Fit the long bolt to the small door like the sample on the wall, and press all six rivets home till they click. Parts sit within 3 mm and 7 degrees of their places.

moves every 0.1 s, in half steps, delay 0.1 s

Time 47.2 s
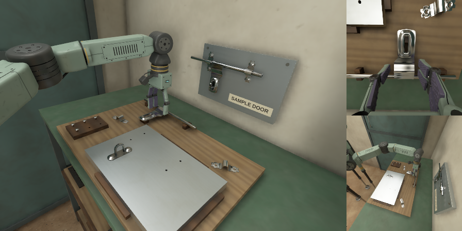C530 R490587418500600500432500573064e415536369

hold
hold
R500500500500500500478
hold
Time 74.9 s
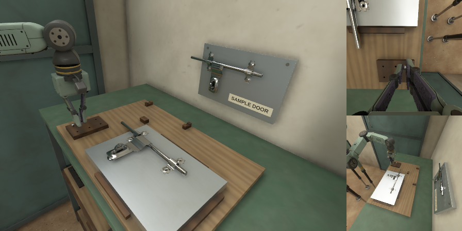C530 R434577379500600500427500432007e355524343

R629494471500500500500
R624500472
R611506474
R582516482
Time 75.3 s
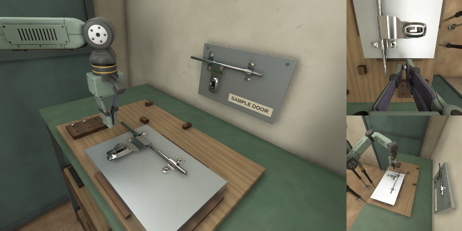C530 R458576374499600500427499432007e371521354

R549524490
R519518496
R504510499
hold
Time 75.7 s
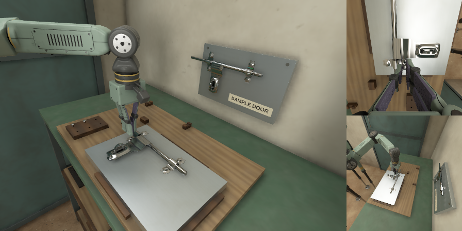C530 R470579371500600500427500432007e381521359

hold
hold
R500508500
R500516500
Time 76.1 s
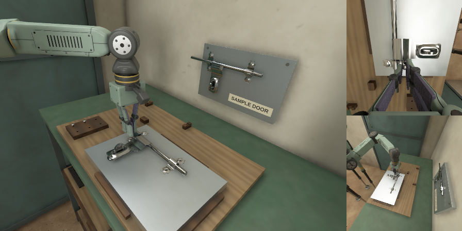C530 R470580371500600500427500432007e381521359

R500516500
R500512500
R500510500
R500508500
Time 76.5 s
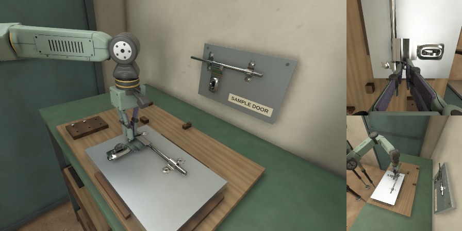C530 R470583371500600500427500432007e381523359

hold
hold
R500504500500500500510
R499504498500500500504
hold
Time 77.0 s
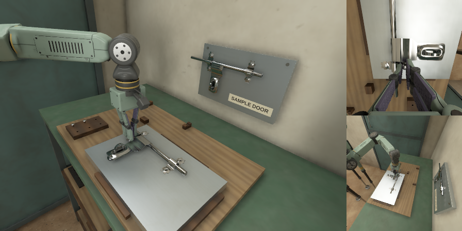C530 R470584371500600500426500432008e381523359

hold
R500500500498508501500
R500496500498522501500
R493496497500532500500
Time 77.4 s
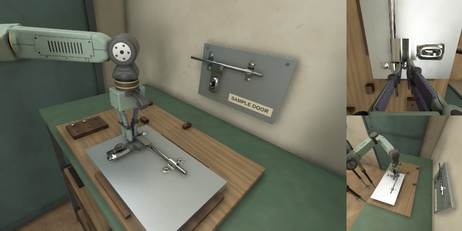C530 R470583371500600500425500434011e381523359

R479498495500534500500
R478504496500526500500
R487512499
R499518498
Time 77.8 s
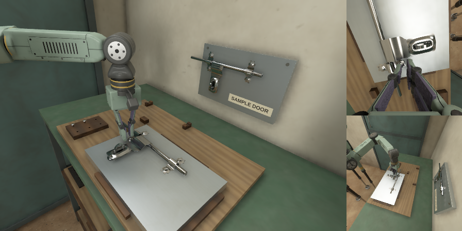C530 R467584370500600500412500453011e377526359

R500520500
R500514500
hold
R499514498498500501500
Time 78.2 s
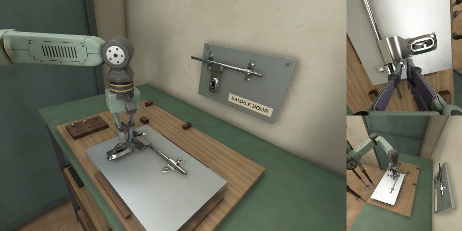C530 R467585370500600501412501453011e377526359

hold
hold
R499502498
R497490500
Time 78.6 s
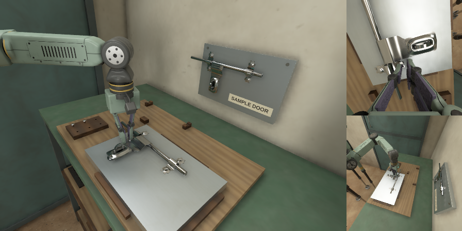C530 R467586370501600501412501453011e377527359

R489478508
R471472518500496500503
R442478533500490500500
R419488549500486500506
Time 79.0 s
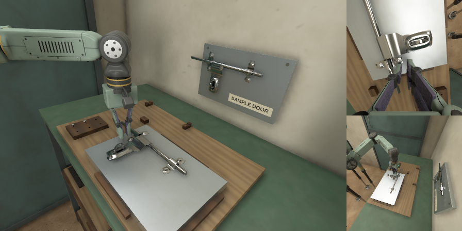C530 R464582372500600500412500452011e375525357

R406496558498484501500e435500460
R402500559498480501508
R402500559501480502500
R403502557501482502503
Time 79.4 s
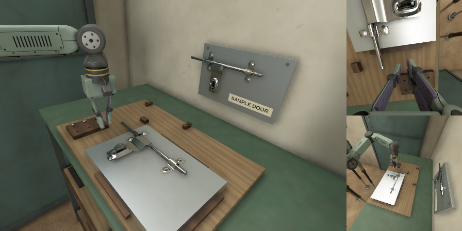C530 R445580383500600499419500442018e361526349

R415508549501486502500
R436514537501490502500
R461526525501494502500
R484532511
